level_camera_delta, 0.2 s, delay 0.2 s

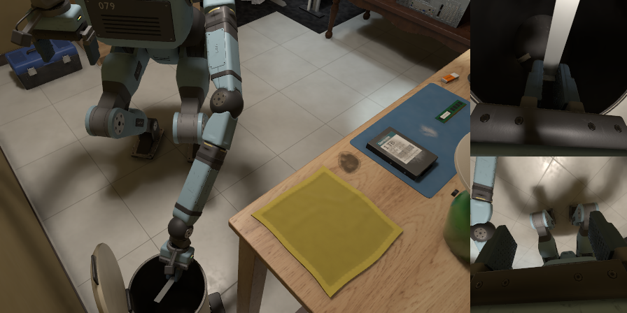R -357 433 673, 0 100 0, -100 0 10, 94. L -185 1090 450, -16 87 -47, -95 0 32, 17. Camera 1445, 1 75 66, 100 -1 0

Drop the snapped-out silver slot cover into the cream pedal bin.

R500500500 L501500500500500500554
